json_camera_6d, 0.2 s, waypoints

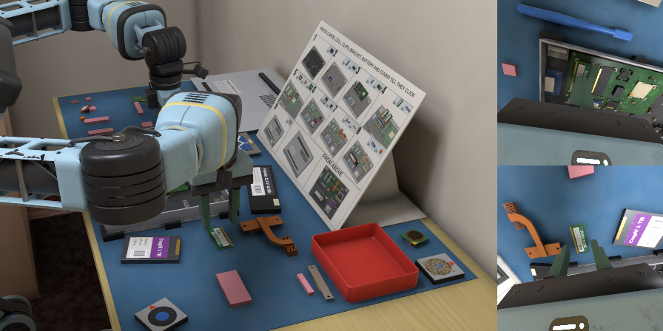R -52 95 1216, 0 86 50, -93 19 -32, 40. L -174 -66 1496, -1 86 50, 34 48 -81, 0. Base. Camera 734, 1 -87 -50
{"right": {"position": [-0.052, 0.095, 1.216], "rotation": [0.374, 0.468, -0.800, -0.927, 0.188, -0.324], "gripper": 0.040}, "left": {"position": [-0.174, -0.066, 1.496], "rotation": [0.940, -0.166, 0.299, 0.342, 0.475, -0.811], "gripper": 0.000}, "base": [0.000, 0.000, 0.000]}

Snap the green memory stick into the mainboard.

{"right": {"position": [-0.051, 0.096, 1.216], "rotation": [0.374, 0.468, -0.800, -0.927, 0.188, -0.324], "gripper": 0.040}, "left": {"position": [-0.174, -0.062, 1.498], "rotation": [0.940, -0.156, 0.304, 0.341, 0.469, -0.814], "gripper": 0.000}, "base": [0.000, 0.000, 0.000]}
